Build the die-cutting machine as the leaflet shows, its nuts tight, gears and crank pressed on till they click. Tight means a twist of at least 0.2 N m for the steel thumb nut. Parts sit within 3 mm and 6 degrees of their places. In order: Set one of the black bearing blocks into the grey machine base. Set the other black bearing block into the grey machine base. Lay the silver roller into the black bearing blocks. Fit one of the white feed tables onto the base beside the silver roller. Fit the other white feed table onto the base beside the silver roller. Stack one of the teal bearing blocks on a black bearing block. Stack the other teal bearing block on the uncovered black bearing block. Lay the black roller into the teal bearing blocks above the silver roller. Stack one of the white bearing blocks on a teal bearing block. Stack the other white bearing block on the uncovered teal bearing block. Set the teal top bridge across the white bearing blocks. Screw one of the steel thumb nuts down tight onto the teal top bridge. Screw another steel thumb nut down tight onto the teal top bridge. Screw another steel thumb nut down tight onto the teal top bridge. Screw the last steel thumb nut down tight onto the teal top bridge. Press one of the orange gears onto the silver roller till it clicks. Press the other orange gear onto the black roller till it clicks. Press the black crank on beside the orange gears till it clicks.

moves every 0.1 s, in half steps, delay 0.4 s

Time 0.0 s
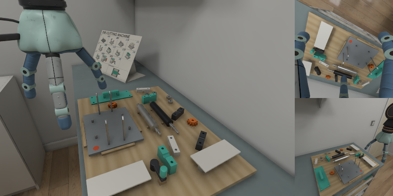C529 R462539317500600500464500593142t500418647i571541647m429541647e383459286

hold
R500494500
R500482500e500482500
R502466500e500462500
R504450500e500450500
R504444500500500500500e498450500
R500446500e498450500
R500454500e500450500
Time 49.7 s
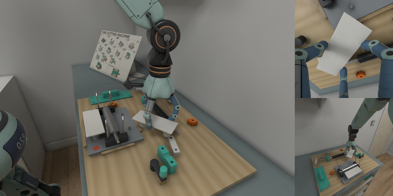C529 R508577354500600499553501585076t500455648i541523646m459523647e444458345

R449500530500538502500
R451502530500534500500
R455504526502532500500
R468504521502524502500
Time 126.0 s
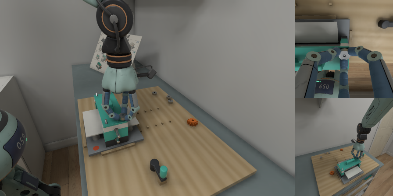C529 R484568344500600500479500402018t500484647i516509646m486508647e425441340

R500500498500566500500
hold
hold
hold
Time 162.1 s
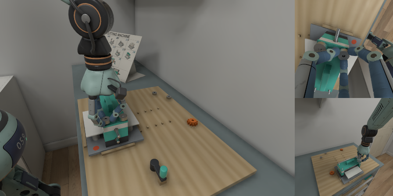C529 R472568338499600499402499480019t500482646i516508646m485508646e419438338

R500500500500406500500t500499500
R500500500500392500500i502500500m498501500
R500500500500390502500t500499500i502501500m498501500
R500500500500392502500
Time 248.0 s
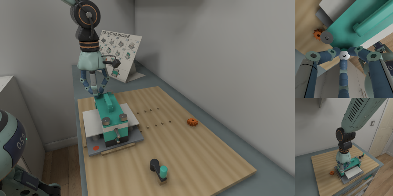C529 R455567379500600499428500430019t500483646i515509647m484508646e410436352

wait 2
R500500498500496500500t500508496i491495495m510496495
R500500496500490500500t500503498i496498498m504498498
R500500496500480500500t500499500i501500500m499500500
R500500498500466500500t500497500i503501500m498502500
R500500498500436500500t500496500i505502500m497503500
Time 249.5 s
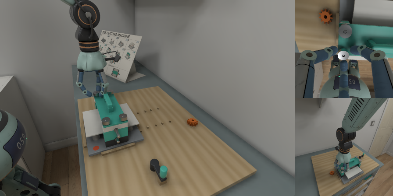C529 R455567378501600499507499400031t500477647i521512647m479512647e410435352

R498500500500390500500
R500500500500392502500
R500500500500390502500
R500500500500390500500
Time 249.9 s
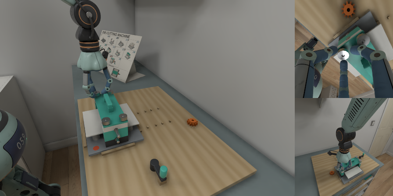C529 R455567378500600499578499437031t500476647i520512647m479512647e410435352

R500500500500388500500
R500500500498390500500
R500500500498390500500
R500500500500392500500
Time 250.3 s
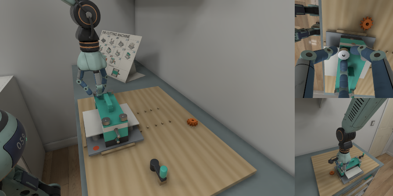C529 R455567378500600500599500513031t500476647i520512647m479512647e410435352

R500500500500390502500
R500500500500390502500
R500500500500390500500
R500500500500388500500
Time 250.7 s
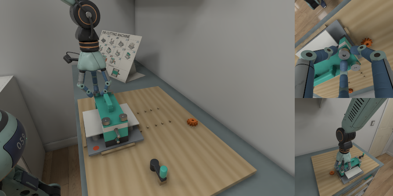C529 R455567378500600499558500582031t500476647i520512647m480512647e410435352

R500500500498388500500
R500500500498390500500
R500500500500390500500
R500500500500390500500
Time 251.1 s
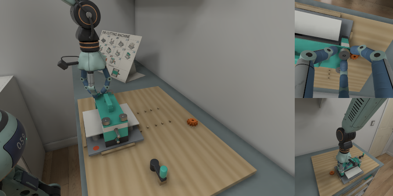C529 R455567378500600500480500598031t500476647i520512647m480512647e410435352

R500500500500390500500
R500500500500390500500
R500500500500398500500
R500500500500436500500
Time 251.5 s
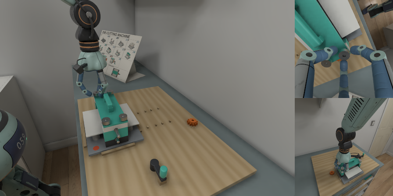C529 R455567378500600499414501551031t500476647i520512647m480512647e410435352

R500500500500476500500
hold
hold
R500500500500504500500t500506500i495497500m505497500
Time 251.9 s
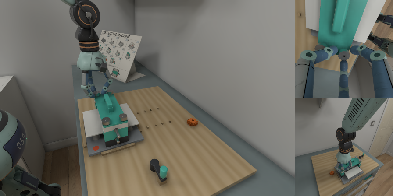C529 R455567378500600500403500475031t500476647i520512647m480512647e410435352

R500500500500508500500t500502499i498499499m502499499
R500500500500518500500t500506498i492495497m508495497
R500500500500532500500t500505500i496497500m504498500
R500500500500564500500t500503501i498498501m499501501
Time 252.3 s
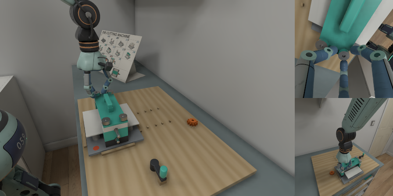C529 R455567378500600500406500465031t500476647i520512647m480512647e410435352

R500500500500594500500t500499500i499500500m501499499
R500502500500608500500t500504497i491497495m508494495
R500502500500612500500t500510494i485493491m515489491
R500500500500610500500t500512494i484493491m516489491
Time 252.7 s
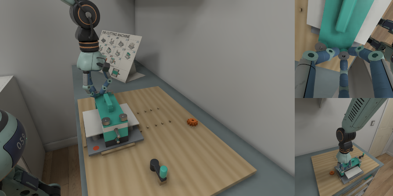C529 R455567378500600500403500474022t500481645i516509645m483510646e410435352

R502498500500610500500
R502498500500610500500
R500498500500610498500
R500498500500612498500
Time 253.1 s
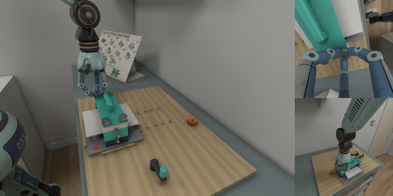C529 R455568378500600499414501550019t500482645i515508645m484510645e410436352

R502498500502610500500
R502498500502610500500
R502498500500610498500
R502498500500612498500i484495492m513489492
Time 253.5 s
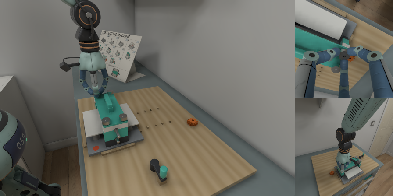C529 R455568378500600499479501598018t500483645i515507645m485509645e410436352

R502498500500610500500
R502498498500612500500
R502498498500610498500
R500498498502612498500
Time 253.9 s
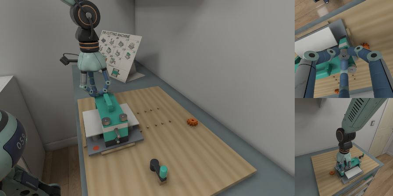C529 R455568378500600499557500582018t500483645i516507645m486509645e410436352

R500498498502610500500
R502498498500610500500
R502498500500610500500
R500498500500612498500
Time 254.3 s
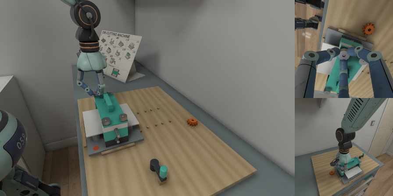C529 R455568378500600499599500514018t500482645i515508645m485508645e410436353

R500498498500612498500m515492492
R500498498500610500500
R500498498500610500500
R500500498500610498500
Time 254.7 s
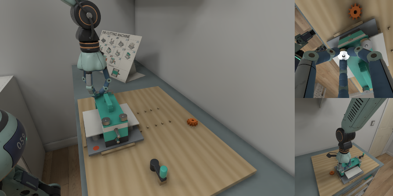C529 R455568378500600499578500438018t500482645i514508645m484507645e410436352

R500500500500610498500
R500498500500610500500
R500498500500604500500
R500498500500564500500
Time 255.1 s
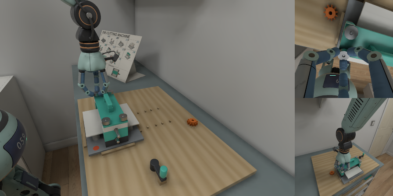C529 R455568378500600499507499400018t500482645i514508645m484508646e410436352

R500498500500524498500
Rt500509496i488495494m513493494
R500498500500500500500t500507497i491496495m510495495
hold
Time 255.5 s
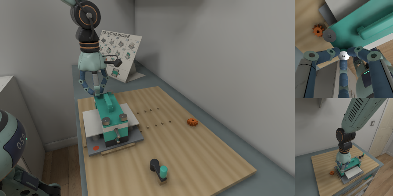C529 R455568378500600499433499425018t500482645i514508645m484508646e410436352

Ri490496495
Rt500505497i492497496m508495496
R500500498500496500500t500502499i497499499m503498499
R500500498500492500500t500499500i501500500m499500500
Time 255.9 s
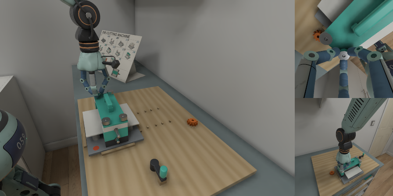C529 R455568378500600499426500433019t500482645i515508645m484508646e410436352

R500498500500482500500t500497500i503502500m498502500
R500500500500468500500
R500500500500436500500
R500500500500406500500
